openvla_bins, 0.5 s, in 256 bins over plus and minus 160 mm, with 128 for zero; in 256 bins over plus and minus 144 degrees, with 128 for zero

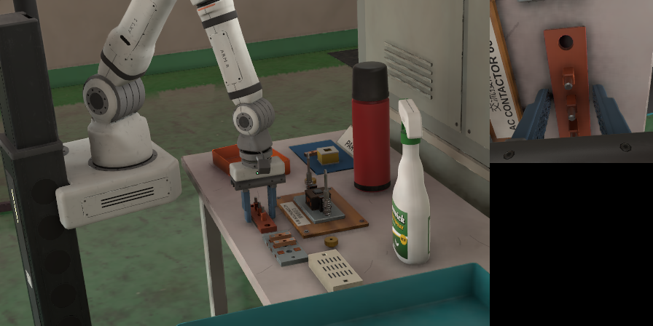R 33 111 1779, 7 93 36, -96 15 -22, 44. Camera 1553, -8 -93 -36

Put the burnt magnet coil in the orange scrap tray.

134 64 105 128 128 128 134
